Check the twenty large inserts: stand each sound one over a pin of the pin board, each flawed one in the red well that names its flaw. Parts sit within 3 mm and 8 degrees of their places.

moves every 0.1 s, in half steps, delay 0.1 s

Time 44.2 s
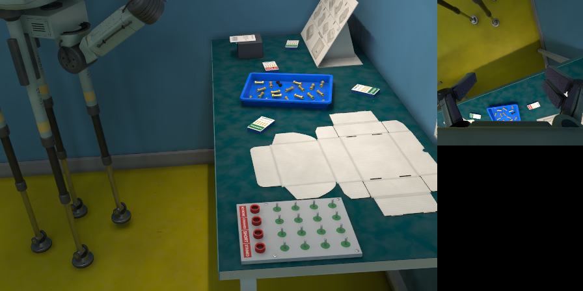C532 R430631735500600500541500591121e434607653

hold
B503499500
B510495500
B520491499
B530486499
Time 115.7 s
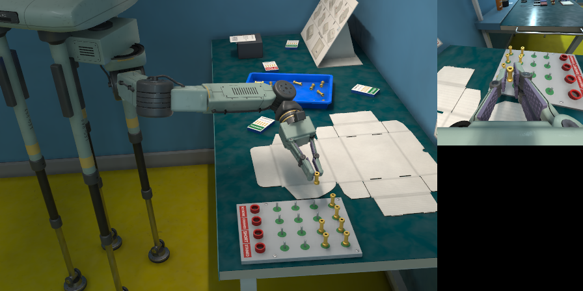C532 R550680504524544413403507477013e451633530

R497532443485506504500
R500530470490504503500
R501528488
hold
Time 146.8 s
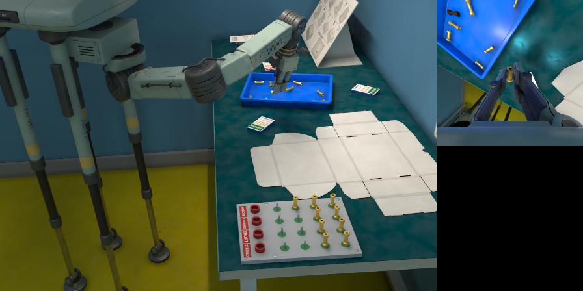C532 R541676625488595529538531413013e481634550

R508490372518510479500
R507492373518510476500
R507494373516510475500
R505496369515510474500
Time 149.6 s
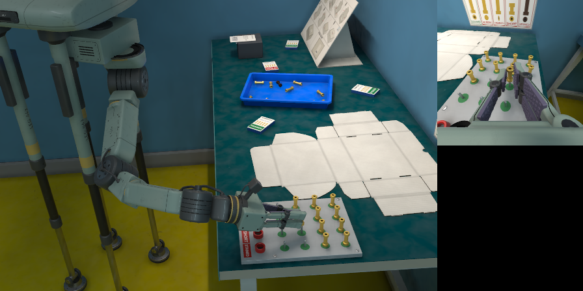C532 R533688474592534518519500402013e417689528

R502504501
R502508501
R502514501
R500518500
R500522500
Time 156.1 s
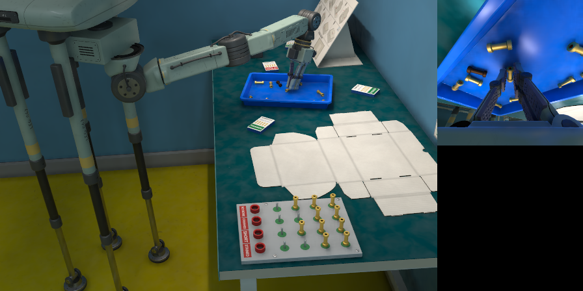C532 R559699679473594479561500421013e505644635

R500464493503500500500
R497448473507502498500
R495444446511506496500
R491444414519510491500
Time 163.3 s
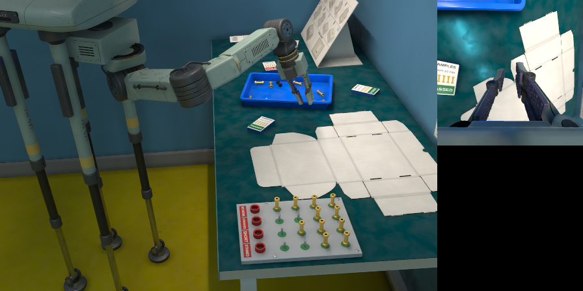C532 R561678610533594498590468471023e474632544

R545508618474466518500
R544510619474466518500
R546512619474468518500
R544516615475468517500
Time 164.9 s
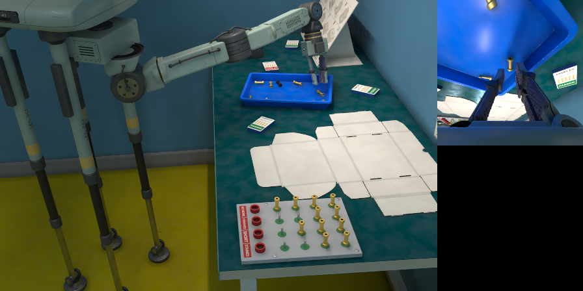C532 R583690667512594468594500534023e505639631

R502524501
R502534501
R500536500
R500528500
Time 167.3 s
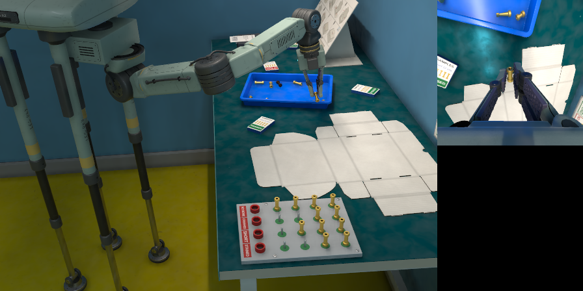C532 R569677614517598505598484493013e490632561

R468492372532524491500
R465492369532526491500
R465494372532526491500
R466496371530524490500
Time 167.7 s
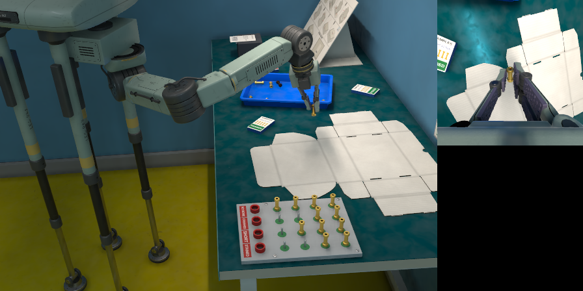C532 R562675587527593524594481472013e469639538

R466498371531524488500e403564446
R466502375531524488500e409570458
R465504369531524488500
R465504372530522487500
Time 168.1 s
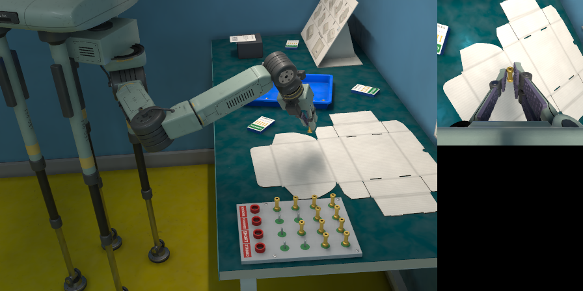C532 R555674560540583539585482451013e448652526

R465506372530524487500
R466506375528524486500
R465508372529522484500
R466512375529520484500
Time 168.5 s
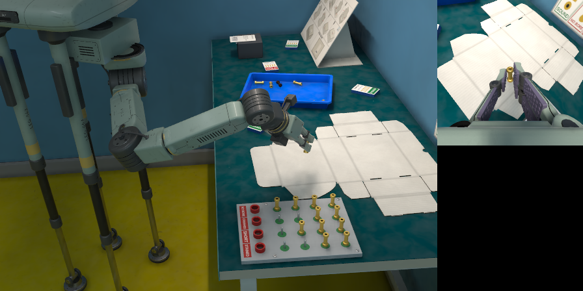C532 R547675533555569547574486434013e432665523

R466516375529522484500
R466516378527522483500
R466520381526520482500
R471524394522518484500
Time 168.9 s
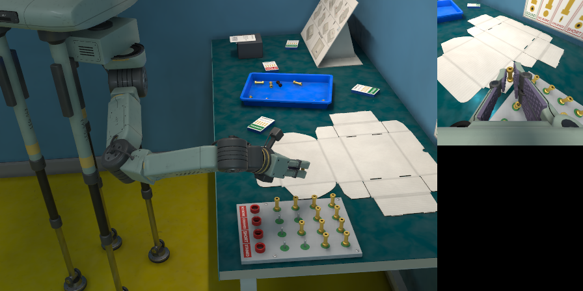C532 R539678506570550551562493422013e426674523

R476526408520516487500
R480528426514512491500
R486528445510510493500
R494528468508506496500
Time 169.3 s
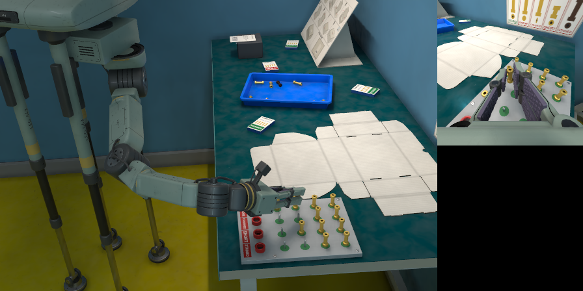C532 R534684488579537549553499415013e427678524

R498526486
R500516497
hold
hold
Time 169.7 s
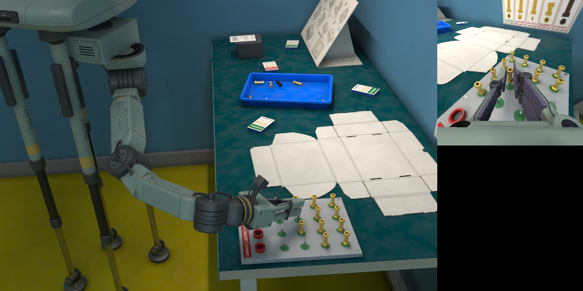C532 R534689485581534548551500414013e428680525

hold
R502502501
R503506502
R502512501
R500516500
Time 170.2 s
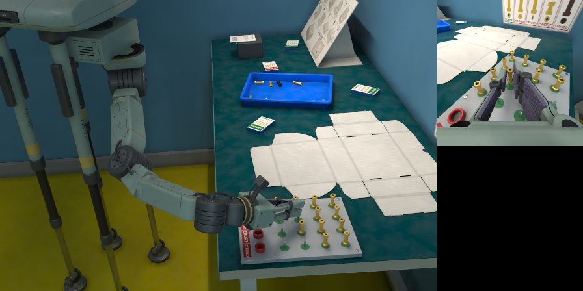C532 R534689485580535548551500414013e428680525

R500522500
R500524500500500500500
R500518500
R500510500500500500510
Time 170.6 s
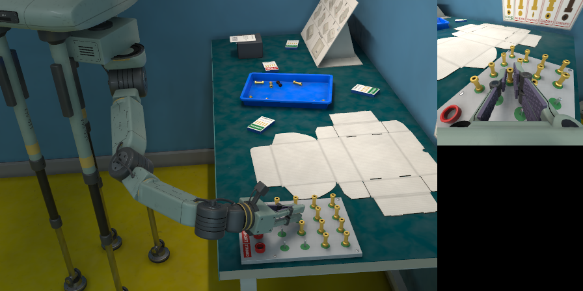C532 R534694485581534548551500414013e429682526

R500504500500500500509
hold
hold
R498498499
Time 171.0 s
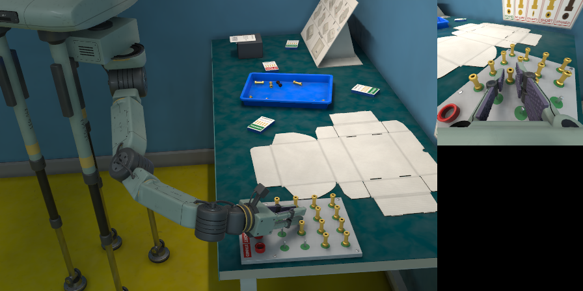C532 R534695485581534548551500414023e429683526

R492484497
R488468496
R491452516504498508500
R499450544509494514500
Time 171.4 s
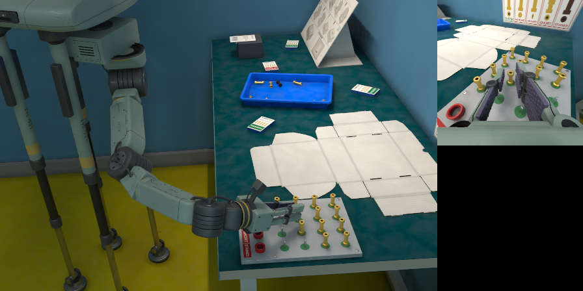C532 R532690485580535548551501414023e428681525

R513454577515490524500
R521464603517488530500
R525472618517488537500
R523478624516490539500
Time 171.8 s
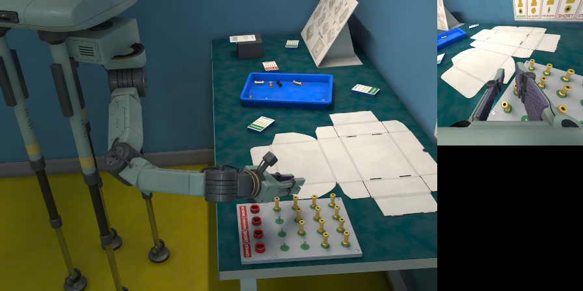C532 R535681502569543558555520419023e426677524

R522482625514490538500
R521486623513490537500
R519488626509492539500
R516488626507494538500
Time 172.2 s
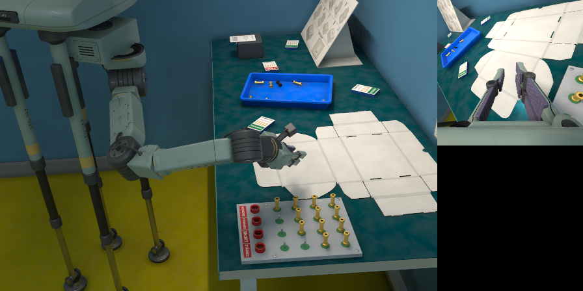C532 R540677529551555566551543425023e429672523

R515490631506494539500
R514492625503494540500
R512494628500494537500e548450506
R508494630497496538500e550450510
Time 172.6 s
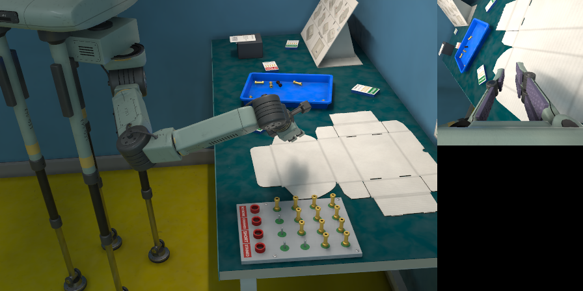C532 R543676556531565570539558429023e437665524

R506494626495498536500
R505496631494498535500
R502498631489500534500
R500498627488500533500
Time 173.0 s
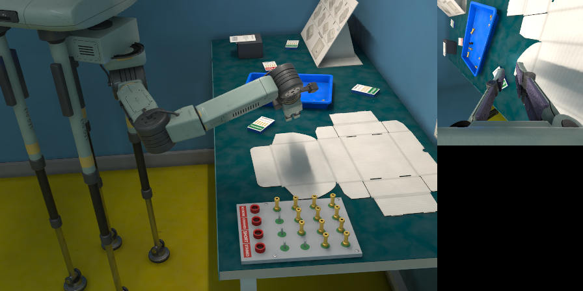C532 R544675584511574567524563426023e450654527

R500498632486500532500
R498502630485502531500
R496502634483502530500
R493502634480504527500
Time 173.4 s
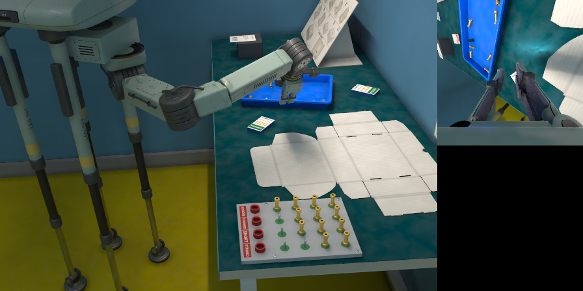C532 R544675611493581558509558419023e466643535

R490504632479504525500
R488506630478504523500
R487508632475504521500
R484510630474506518500
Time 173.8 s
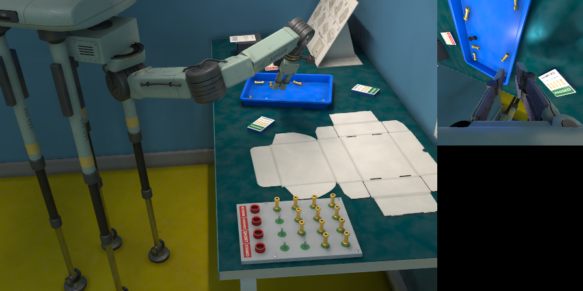C532 R542676640478587544497545411023e484634552

R482510629474506515500
R482514629472506514500
R479518629470506510500
R476522627470506507500
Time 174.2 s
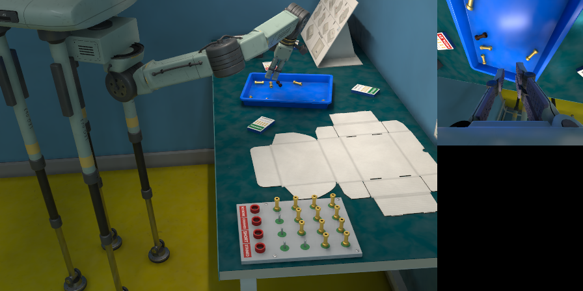C532 R538679667469591527489525404023e498627578

R478524608474506505500
R479526596478506503500
R485530574483506500500
R488534556486504499500
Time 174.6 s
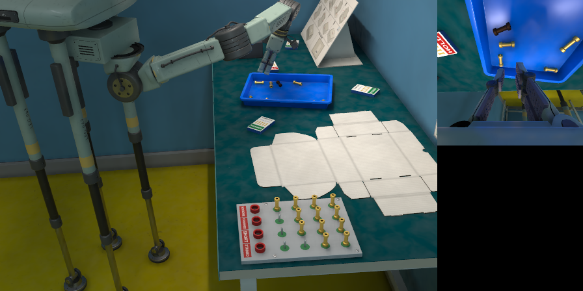C532 R534684689466593510484505401023e504626605

R493532532
R495528516
R499516504500500500500
hold
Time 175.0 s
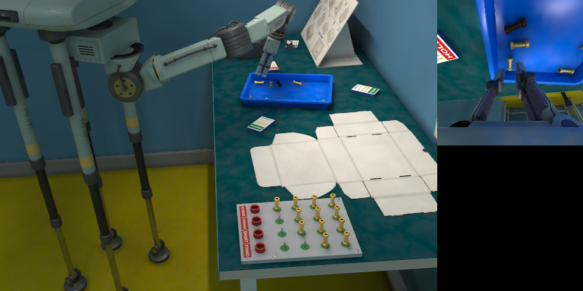C532 R532690696466594506483500401023e505629615

hold
hold
R501510498
R501524498
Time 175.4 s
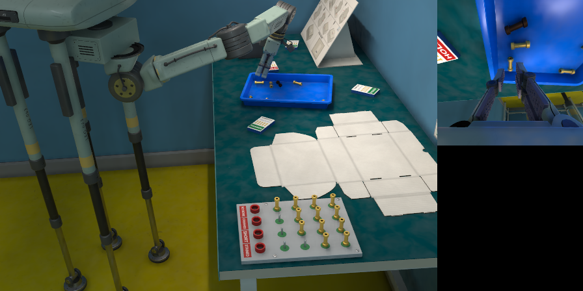C532 R532690696466594506483500401023e505629616

R498534499
R500536500
R500528500
R500520500498500499486
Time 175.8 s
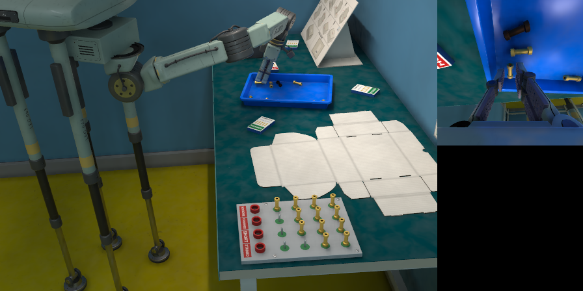C532 R532697696466594506483500401023e506632615

hold
R500502500
hold
hold
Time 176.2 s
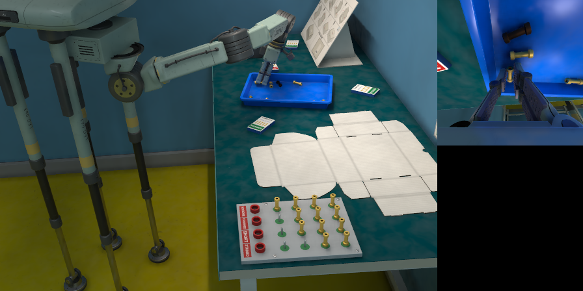C532 R532699696466594505483499401014e506633615

hold
R500498500
R501482498500500500504
R502462494503500500500
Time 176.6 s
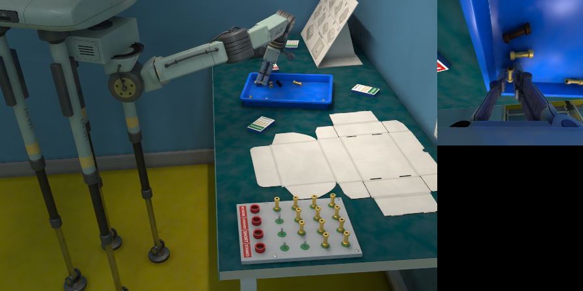C532 R532699696466594505483499401013e506633615

R507446473506502495500
R514442448510502493500
R522444419516504489500
R529450397521506485500e476488368
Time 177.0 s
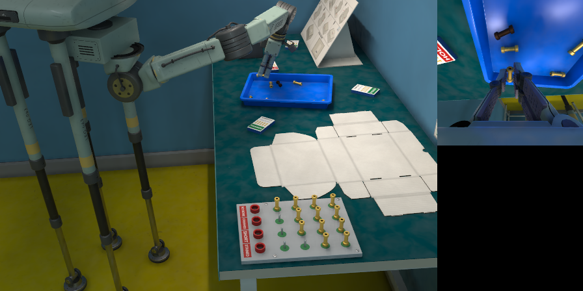C532 R534687688471595511482506402013e504627607

R531458381521508481500e462498350
R528466374521508478500
R523472375519508477500
R521478374515508476500
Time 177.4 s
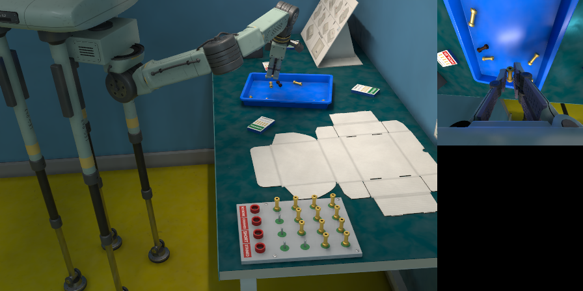C532 R540679663487595528479524405013e496624577

R520482373513506475500
R516484370510506473500
R514488371509508472500
R512490370507510470500
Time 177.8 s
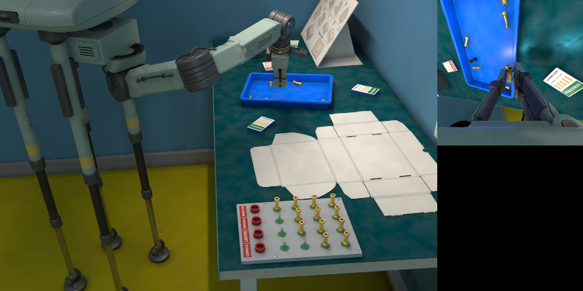C532 R544675636507593537480537409013e479625552

R508492369507508470500
R504492374504508471500
R502494370500510470500
R499496367497510470500
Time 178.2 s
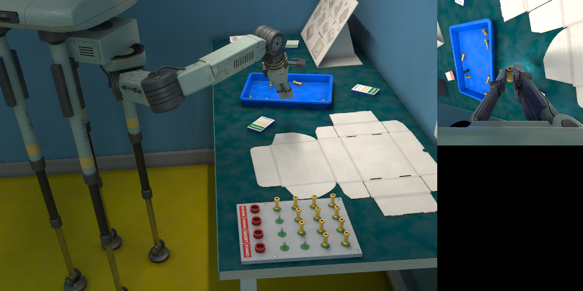C532 R546673608530587539484545412013e457629534

R495498372494510471500
R492500372493510470500
R490500373491510471500e400544473
R488502369490512470500e398550479
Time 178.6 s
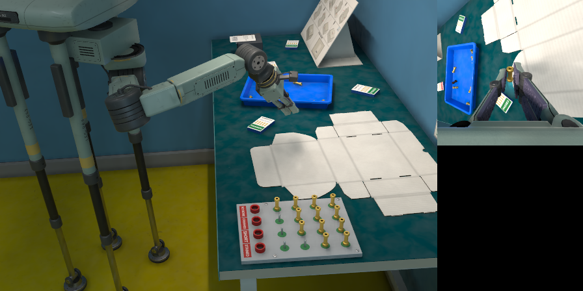C532 R544673580551579533487545411013e434636524

R484502374489512472500
R481504374486512472500
R478506375483514473500
R477508376480514473500
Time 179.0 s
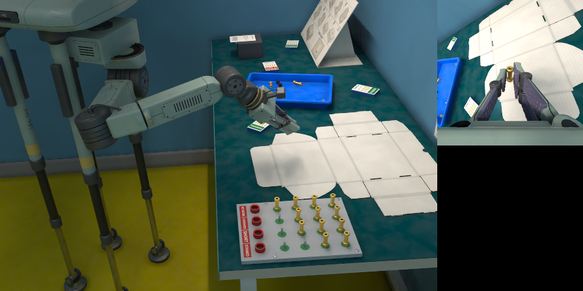C532 R541673553569569521489539409013e414646522

R473508375479516475500
R470510376478516476500
R468512382477516478500
R465514382474516478500
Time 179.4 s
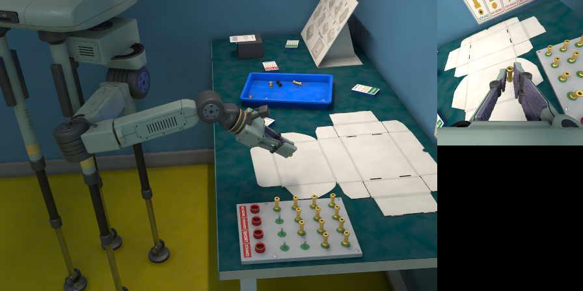C532 R535675527582557502484527405013e397656524

R464518384473518480500
R461520384473518483500
R463524398475518487500
R467526411477516488500
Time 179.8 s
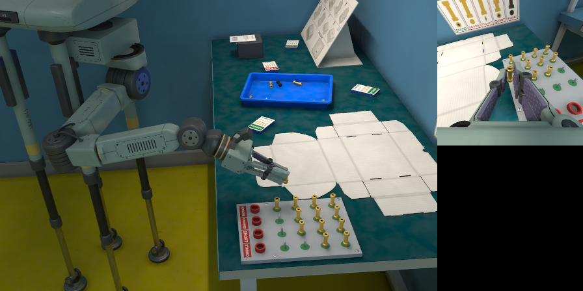C532 R527679503588543482475511404013e386665528

R474530431480514490500
R479532447485510494500
R487532470492506497500
R495528486
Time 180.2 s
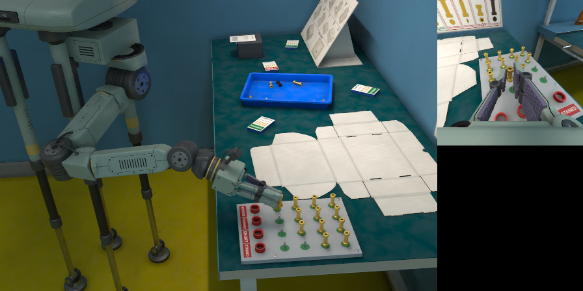C532 R522685489589535470468500405013e381675531

R500516497
R500506500500500500500
hold
hold
R500504500
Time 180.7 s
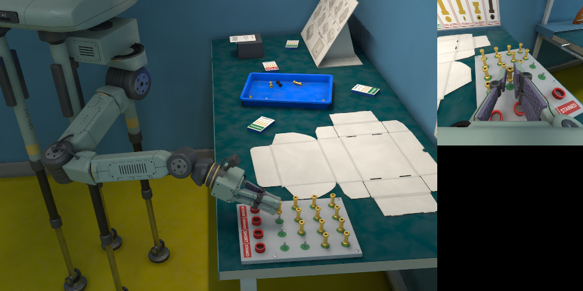C532 R521688488589534469467500406013e381678532

R500508500
R500512500e499502502
R500516500e499504502
R500520500e500510503
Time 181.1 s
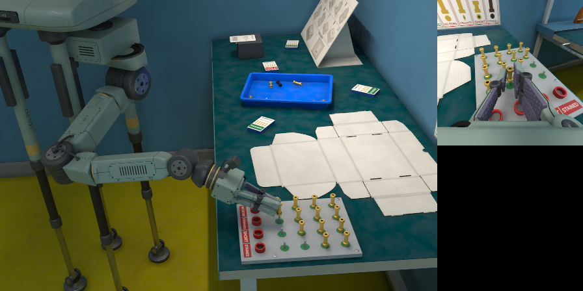C532 R521690488589534469467500406013e381679533

R500528500e502516504
R500520500e502514504
R500514500500500500510e500508503
R500506500500500500509
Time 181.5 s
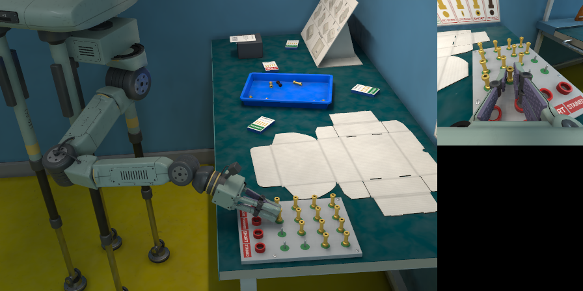C532 R521695488589534469467500406013e381681533

hold
hold
R499496502
R494482505
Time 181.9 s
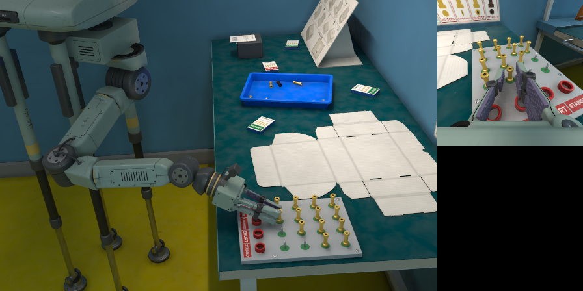C532 R521695488589534469467500406023e381682534

R490466510502500501500
R495454534510496503500
R506452562518492506500e497450488
R515454591527490507500e505442484
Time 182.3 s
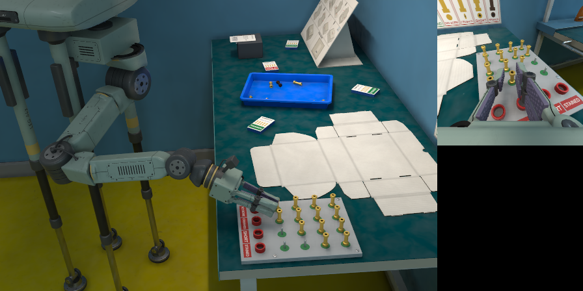C532 R520689491589536471468503405023e379678533

R520462607533488512500e516450482
R526468619536486515500e525450479
R527474622535486516500
R529480626536488519500
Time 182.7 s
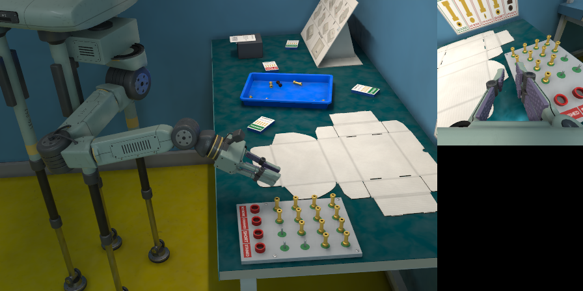C532 R524681513587547487475521406023e382667530

R529482626535488521500
R530486624532490521500
R531486623531490523500
R531488623528492526500
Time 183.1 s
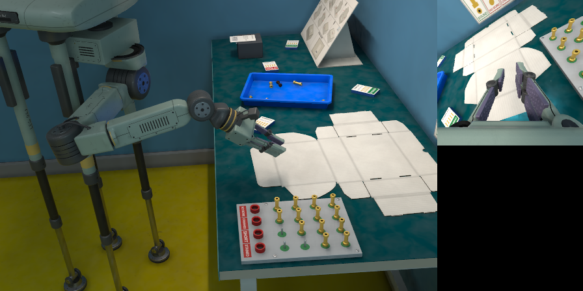C532 R530677540579560508477541412023e393657525

R531492623527492527500
R533492627526494529500
R533494624523494529500
R532496625519496531500
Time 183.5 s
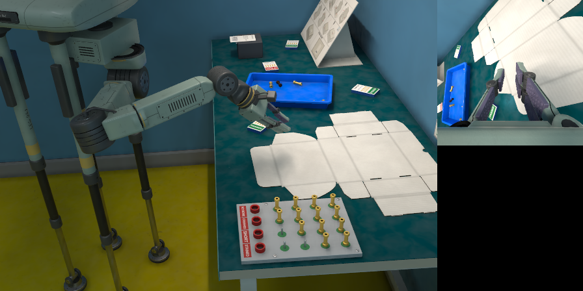C532 R537675566565572525472553420023e413647522

R534496629518496533500
R534498629515496534500
R532500625512498531500
R534500629511498533500
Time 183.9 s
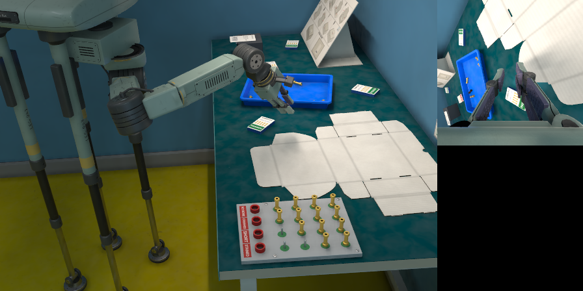C532 R544674593546581536461555426023e439637525

R534502629508500533500
R535504628503500532500
R533506627501500533500
R534506629498500533500
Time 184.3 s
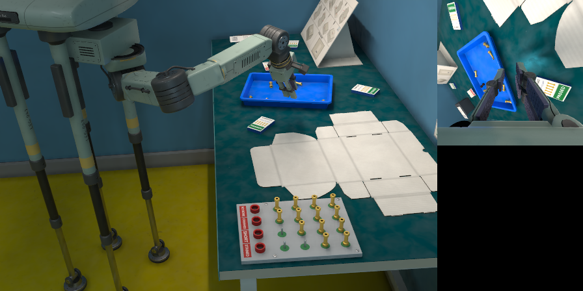C532 R551675620525588541448548429023e466630539

R535510631496502532500
R533512627493502530500
R533514627490502530500
R534520629489502529500
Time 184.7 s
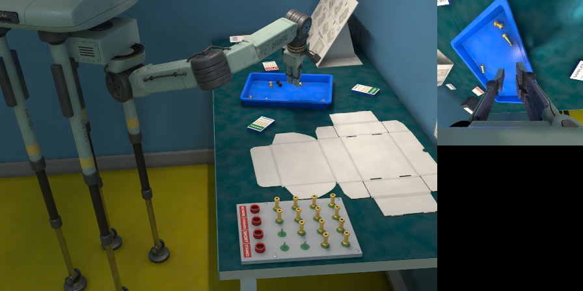C532 R558676647502592538438531428023e490628564

R533524624488502526500
R530528614486502522500
R525530601486502519500
R518534576488502513500
